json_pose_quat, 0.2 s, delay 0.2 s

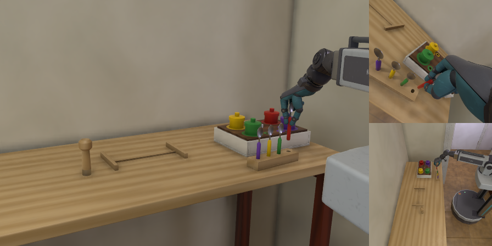R 651 -50 130, 0 0 -100, 96 27 0, 3, tips 15 37 122, 23 54 121, 6 56 123, -8 28 65, -17 31 57. Base. Camera -462 670 464, 92 -30 -26, -31 -95 2
{"arm": {"position": [0.651, -0.050, 0.130], "rotation": [0.001, 0.604, 0.797, 0.002], "gripper": 0.003, "thumb": [0.015, 0.037, 0.122], "index": [0.023, 0.054, 0.121], "middle": [0.006, 0.056, 0.123], "ring": [-0.008, 0.028, 0.065], "little": [-0.017, 0.031, 0.057]}, "base": [0.000, 0.000, 0.000]}

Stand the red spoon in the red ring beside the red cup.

{"arm": {"position": [0.737, -0.056, 0.149], "rotation": [0.003, 0.616, 0.788, 0.003], "gripper": 0.000, "thumb": [0.016, 0.049, 0.118], "index": [0.022, 0.050, 0.120], "middle": [0.005, 0.049, 0.120], "ring": [-0.008, 0.029, 0.062], "little": [-0.016, 0.031, 0.058]}}
